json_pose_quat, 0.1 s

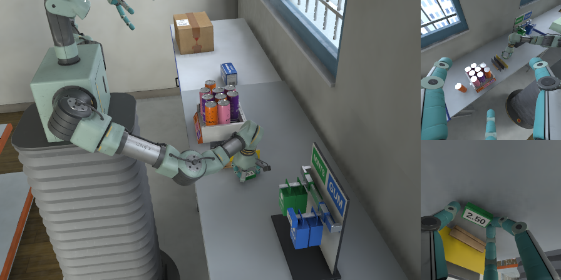R 561 -28 18, -8 23 -97, -95 -31 0, 41, tips 0 -68 147, 8 4 146, -8 4 146. L 229 378 549, 70 -42 -58, -26 -90 34, 142, tips 0 82 147, 71 -41 147, -71 -41 147. Base. Camera 347 -1238 1047, 7 82 -57, 99 -11 -4
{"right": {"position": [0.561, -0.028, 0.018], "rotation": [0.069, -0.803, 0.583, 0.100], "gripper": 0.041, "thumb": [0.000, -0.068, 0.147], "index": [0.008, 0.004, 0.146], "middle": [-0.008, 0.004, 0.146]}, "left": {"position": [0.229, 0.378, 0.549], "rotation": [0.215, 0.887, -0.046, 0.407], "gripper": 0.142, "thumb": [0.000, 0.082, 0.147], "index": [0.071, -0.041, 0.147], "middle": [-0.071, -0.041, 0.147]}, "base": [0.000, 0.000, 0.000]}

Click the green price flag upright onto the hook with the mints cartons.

{"right": {"gripper": 0.019, "thumb": [0.000, -0.034, 0.147], "index": [0.005, 0.003, 0.145], "middle": [-0.006, 0.003, 0.145]}}
